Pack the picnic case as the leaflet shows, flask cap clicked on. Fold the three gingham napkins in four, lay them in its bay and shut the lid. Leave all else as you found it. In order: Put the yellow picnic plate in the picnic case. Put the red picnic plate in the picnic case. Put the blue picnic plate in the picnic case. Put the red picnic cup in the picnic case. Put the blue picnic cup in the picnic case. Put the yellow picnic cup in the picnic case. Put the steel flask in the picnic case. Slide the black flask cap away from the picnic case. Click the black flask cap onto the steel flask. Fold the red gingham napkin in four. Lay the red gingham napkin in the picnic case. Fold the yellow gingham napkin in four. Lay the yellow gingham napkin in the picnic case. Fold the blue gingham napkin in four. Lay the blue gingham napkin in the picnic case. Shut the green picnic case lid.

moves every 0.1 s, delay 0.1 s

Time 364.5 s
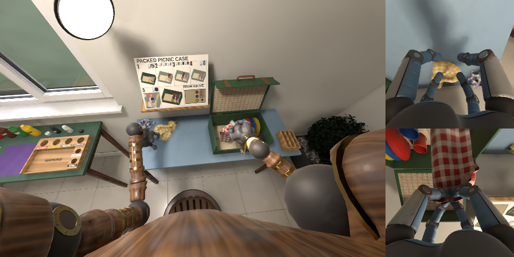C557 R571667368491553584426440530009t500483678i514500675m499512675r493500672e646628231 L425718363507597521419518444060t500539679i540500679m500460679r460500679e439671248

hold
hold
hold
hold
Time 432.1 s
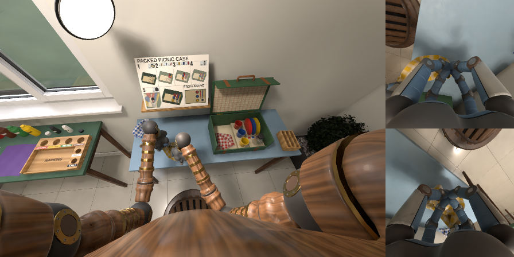C557 R483712330490599502401490501004t500487674i509497671m497510672r489500673e541669241 L449711355506599512403503524002t500512674i508501672m501490672r487501674e442671246

R498475502500498502500 L496476505504496498500
R498475502500499502500 L497475505504496498500
R499478502499500502500 L498478505504496498500
R500483501499500502500 L498483503504497498500
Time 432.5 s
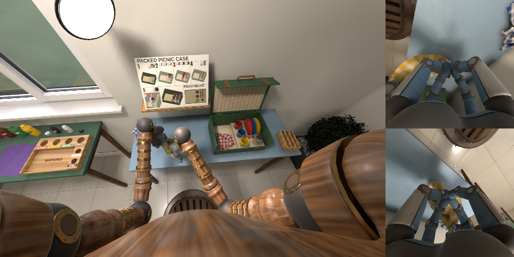C557 R482700331488599503401488498004t500487674i509497671m497510672r489500673e546670250 L447700358508598519402505517002t500512674i508501672m501490672r487501674e442671248

R498485502500500502500e533499541 L498485503503498499500
R498485501500500502500e542496552 L499486502503498499500
R499483500499500502500e543491558 L500482504503497498500
R500479501e536487556 L499478505504496498500
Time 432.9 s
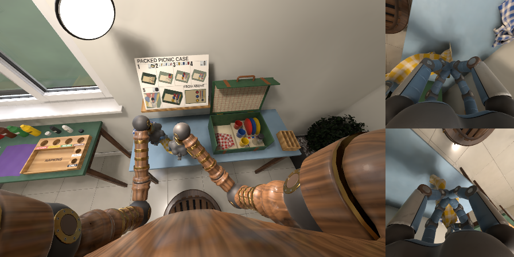C557 R481694332487599503401487499004t500487674i509497671m497510672r489500673e561670269 L446694359509597524401506514002t500512674i508501672m501490672r487501674e441671248

R498476502499500503500e525485550 L498476506505496498500
R497475501e518485543 L499476505505496498500
R496475500499500503500e512485538 L500475505504498498500
R497476501499501503500t500520486e509485533 L500476505503499499500
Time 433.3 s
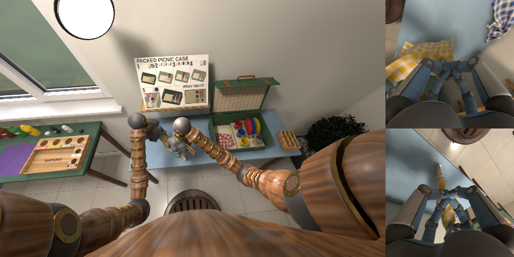C557 R480683332485599502401485499004t500487674i509497671m497510672r489500673e573664290 L445683362510594532401508508002t500512674i508501672m500490672r487501674e439670250

R498479501e507486528 L500479505503500500500
R498481500499501502500e505487523 L501481505503500500500
R498484499499501502500e503490518 L502485504502500499500
R499487499499501502500e503492514 L502487502502500499500
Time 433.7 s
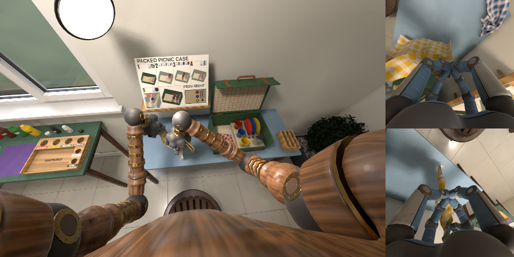C557 R479674333482598502402482501004t500487674i509497671m497510672r489500673e576658303 L445674365511593536401509507002t500512674i508501672m500490672r487501674e436670255

R499490499e503493513 L501490501
R499493499e504493512 L501493501501500500500
R500496500e503495507
Re502498502
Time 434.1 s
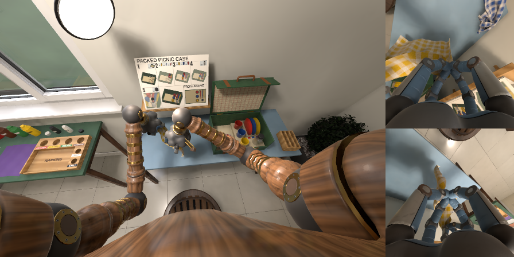C557 R478669333480598501402480502004t500487674i509497671m497510672r489500673e577655308 L446669366511592538401509507002t500512674i508501672m500490672r487501674e434669258

L500499499
hold
hold
hold
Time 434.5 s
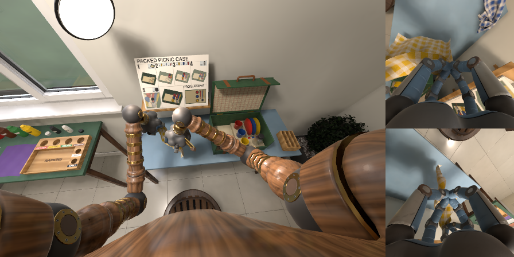C557 R478669333480598501402480502004t500487674i509497671m497510672r489500673e578654309 L446669367511592538401509507002t500512674i508501672m500490672r487501674e434669258

hold
hold
hold
hold
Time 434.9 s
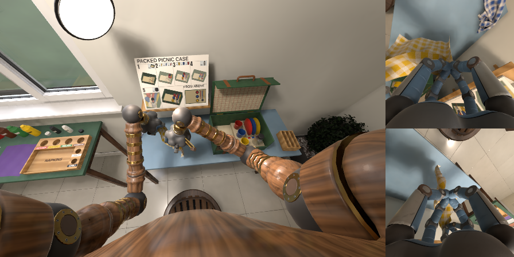C557 R478669333480598501402480502004t500487674i509497671m497510672r489500673e578654309 L446669367511592538401509507002t500512674i508501672m500490672r487501674e434669258

hold
hold
hold
hold
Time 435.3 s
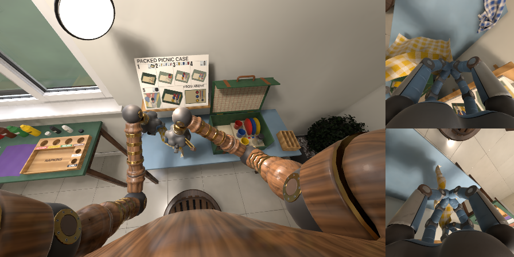C557 R478669333480598501402480502004t500487674i509497671m497510672r489500673e578654309 L446669367511592538401509507002t500512674i508501672m500490672r487501674e434669258

hold
hold
hold
hold
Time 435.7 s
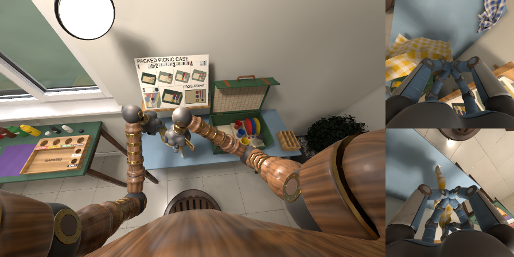C557 R478669333480598501402480502004t500487674i509497671m497510672r489500673e578654309 L446669367511592538401509507002t500512674i508501672m500490672r487501674e434669258

hold
hold
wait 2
Le494500501
hold
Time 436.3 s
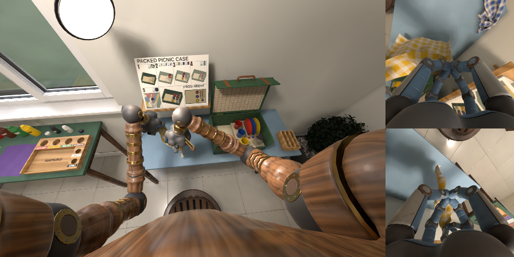C557 R478669333480598501402480502004t500487674i509497671m497510672r489500673e578654309 L446669367512592538401509508002t500512674i508501672m500490672r487501674e434669258

Le492500501
hold
Le491499501
Le490499501
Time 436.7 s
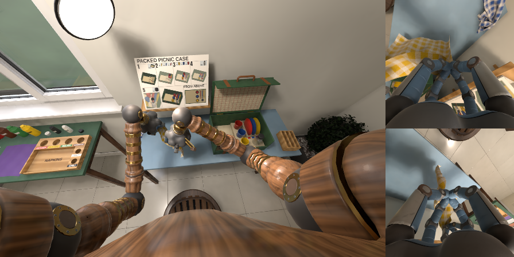C557 R478669333480598501402480502004t500487674i509497671m497510672r489500673e578654309 L446669367511592538401509508002t500512674i508501672m500490672r487501674e432669258

Le490499501
Le490499501
Le488499501
Le487498501
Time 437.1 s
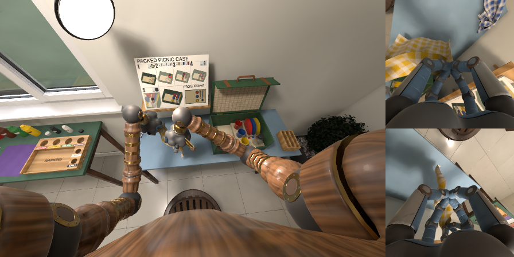C557 R478669333480598501402480502004t500487674i509497671m497510672r489500673e578654309 L446669367511592538401509507002t500512674i508501672m500490672r487501674e428669258

Le487498501
Le486498502
Le484498502
Le482497502
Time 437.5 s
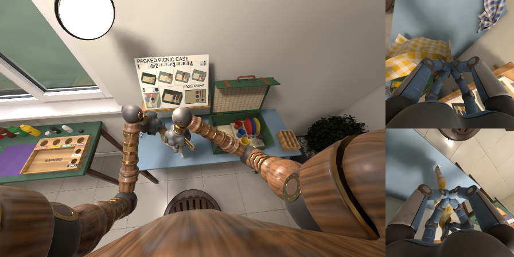C557 R478669333480598501402480502004t500487674i509497671m497510672r489500673e578654309 L446669367511592538401509507002t500512674i508501672m500490672r487501674e423668258

Le480496502
Le479495502
Le478494503
Le476493503
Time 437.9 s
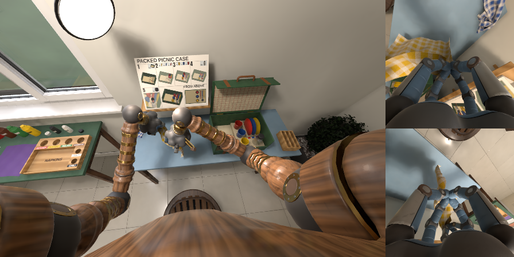C557 R478669333480598501402480502004t500487674i509497671m497510672r489500673e578654309 L446669367511592538401509507002t500512674i508501672m500490672r487501674e416666259

Le474492504
Le473491504
Le473490504
Le473489505
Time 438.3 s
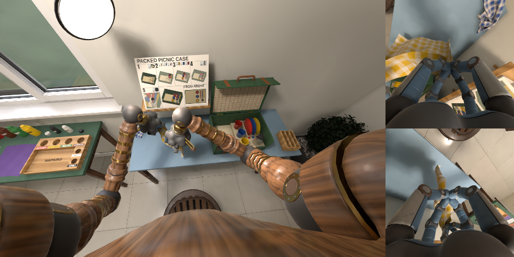C557 R478669333480598501402480502004t500487674i509497671m497510672r489500673e578654309 L446669366511592538401509507002t500512674i508501672m500490672r487501674e405663260

Le472488505
Le472486506
Le472485506
Le473484507
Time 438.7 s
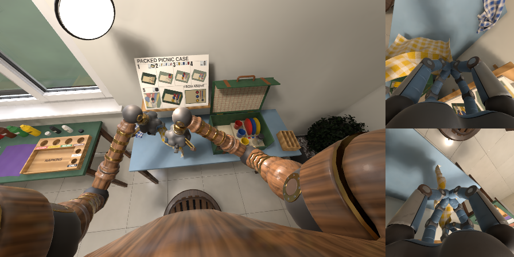C557 R478669333480598501402480502004t500487674i509497671m497510672r489500673e578654309 L446669367511592538401509507002t500512674i508501672m500490672r487501674e393658262

Le473483507
Le474482508
Le474481508
Le475480508
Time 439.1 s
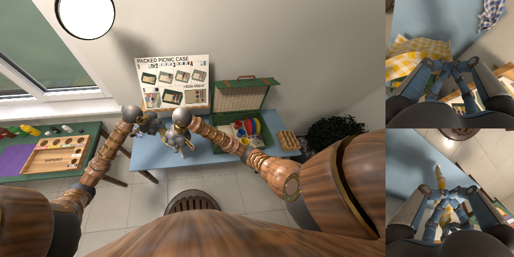C557 R478669333480598501402480502004t500487674i509497671m497510672r489500673e578654309 L446669366511592538401509507002t500512674i508501672m500490672r487501674e382650265

R501499498500501500500 L502499499500501500500e478481509
R500500498500502500500e502497505 L503499500500502500500e483484509
R499500497499504500500e504495508 L503499501501503501500e489488509
R499499497499505500500e503495508 L504499502501504502500
